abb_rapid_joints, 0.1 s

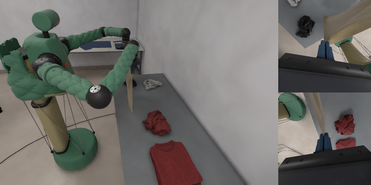R joints 95 52 -79 116 99 -101 155, 679 -220 1288, 0 1 -100, 100 0 0, 2. L joints 96 47 -81 116 -81 100 26, 678 170 1288, 0 0 -100, -69 -72 0, 2. Torso joints 808. Base. Camera 492 -1208 1814, 20 79 -58, 98 -21 5
T_ROB_R: MoveAbsJ [95.0,52.4,-79.3,116.2,99.0,-101.1,155.1], vmax, fine, tool0;
T_ROB_R: g_MoveTo 1.8;
T_ROB_L: MoveAbsJ [96.4,47.3,-81.1,115.9,-80.6,100.3,25.7], vmax, fine, tool0;
T_ROB_L: g_MoveTo 1.7;
Set_torso [808.0];
Set_base [0.0,0.0,0.0];

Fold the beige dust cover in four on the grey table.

T_ROB_R: MoveAbsJ [94.9,52.4,-79.3,116.2,99.0,-101.0,155.0], vmax, fine, tool0;
T_ROB_R: g_MoveTo 0.4;
T_ROB_L: MoveAbsJ [96.3,47.4,-81.0,116.0,-80.6,100.1,25.7], vmax, fine, tool0;
T_ROB_L: g_MoveTo 0.0;
